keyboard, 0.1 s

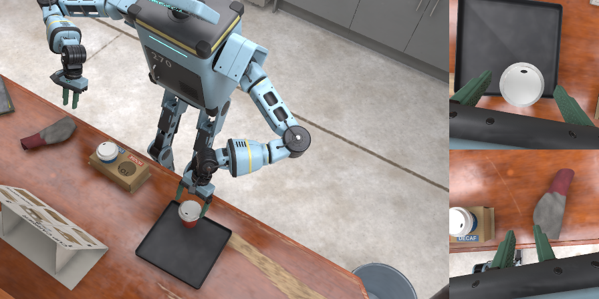R -469 1470 1257, -15 92 -35, -91 0 40, 30. L 15 1541 872, -23 92 -31, -80 0 60, 101. Base. Camera 1676, 7 80 59, 100 -9 0

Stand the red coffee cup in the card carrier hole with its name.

L> f6 z3
